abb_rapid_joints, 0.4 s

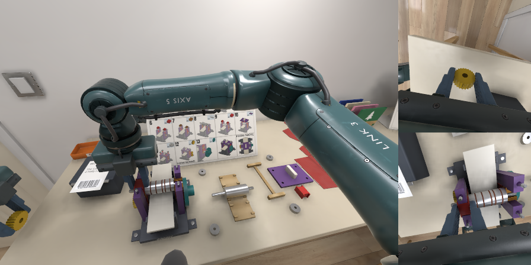R joints 105 -1 -91 91 -75 88 89, 357 101 1004, 0 1 -100, 5 -100 -1, 21. L joints 130 89 -125 124 93 -93 -52, 333 384 951, 1 0 -100, 100 5 1, 37. Torso joints 360. Base. Head -8 35. Camera 117 -12 1306, 81 -11 -57, -14 -99 0
T_ROB_R: MoveAbsJ [105.1,-1.5,-91.2,90.8,-74.7,87.8,88.9], vmax, fine, tool0;
T_ROB_R: g_MoveTo 21.3;
T_ROB_L: MoveAbsJ [129.7,89.1,-125.3,124.0,92.8,-92.8,-52.2], vmax, fine, tool0;
T_ROB_L: g_MoveTo 37.2;
Set_torso [360.5];
Set_base [0.0,0.0,0.0];
Set_head [-8.0,34.9];

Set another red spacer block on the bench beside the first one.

T_ROB_R: MoveAbsJ [106.1,-1.5,-90.0,90.0,-73.6,89.1,88.4], vmax, fine, tool0;
T_ROB_R: g_MoveTo 0.0;
T_ROB_L: g_MoveTo 0.3;
Set_base [-0.2,-0.1,0.0];
